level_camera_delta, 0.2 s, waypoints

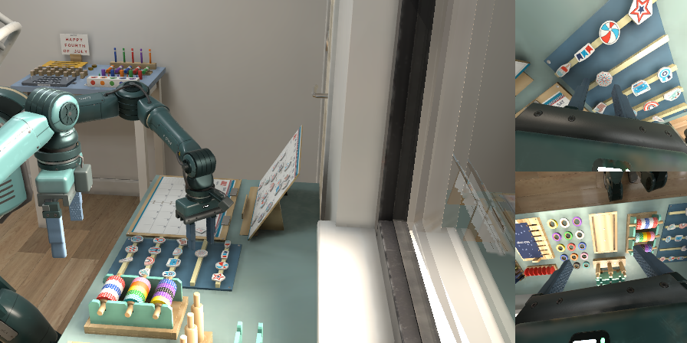R -303 499 870, 0 100 0, -5 0 100, 110. L -126 762 1286, 0 100 1, -80 0 -60, 41. Base. Camera 795, 1 41 91, 100 -2 0

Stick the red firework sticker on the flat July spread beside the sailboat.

R500500500 L501502493500493499500 B500500500
